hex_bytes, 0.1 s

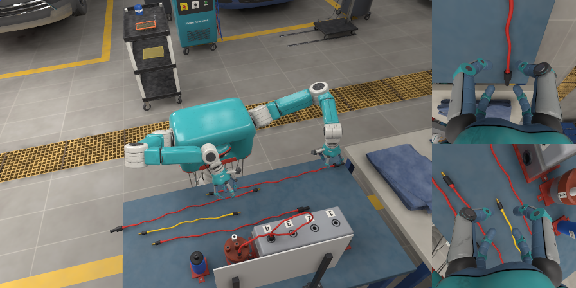R -12 1072 726, 34 89 -31, -82 12 -56, 46, tips 0 -29 123, 29 0 123, 0 30 123, -30 0 123. L 498 1139 941, 17 98 3, -83 13 54, 54, tips 0 33 123, 34 0 123, 0 -34 123, -33 0 123. Base. Camera 1213, -5 72 69, 100 6 0

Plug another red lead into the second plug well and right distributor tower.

75F8127F47DA74D77DA338008008008008008008008008008008008007B47CF81C80080080093C800800800800800800800800800800800800800800800
